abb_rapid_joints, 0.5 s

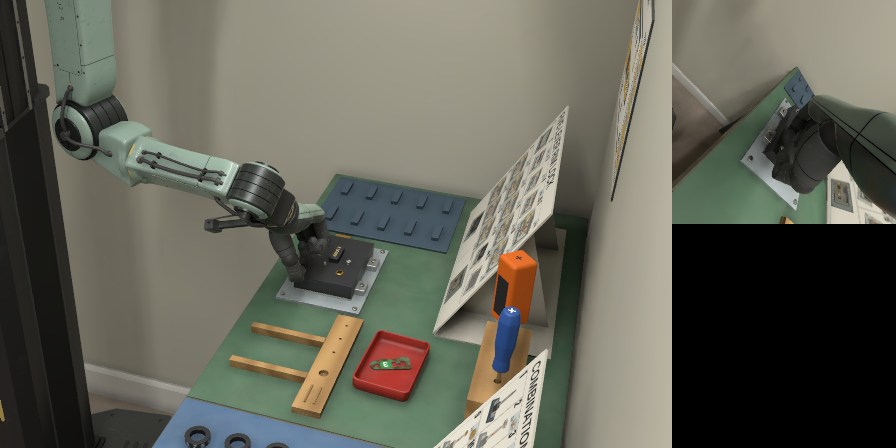R joints 24 -9 103 42 -93 -113, 429 -3 40, 29 1 -96, 6 100 3, 5, tips 22 39 128, 24 74 131, 8 52 89, -13 49 80. Torso joints 817. Base. Camera 631 -1249 899, -10 85 -52, 99 14 4
MoveAbsJ [24.0,-8.5,102.7,41.9,-93.0,-113.0], vmax, fine, tool0;
g_MoveTo 5.2;
Set_thumb [21.8,38.7,128.4];
Set_index [23.9,73.9,130.6];
Set_middle [8.0,52.3,89.2];
Set_ring [-13.5,48.6,79.5];
Set_torso [817.2];
Set_base [0.0,0.0,0.0];

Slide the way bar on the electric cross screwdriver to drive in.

MoveAbsJ [25.2,-8.3,109.3,43.7,-94.9,-104.9], vmax, fine, tool0;
g_MoveTo 22.0;
Set_thumb [22.8,26.7,128.4];
Set_index [22.4,86.2,130.7];
Set_middle [7.4,52.4,89.4];
Set_ring [-13.5,48.2,79.0];
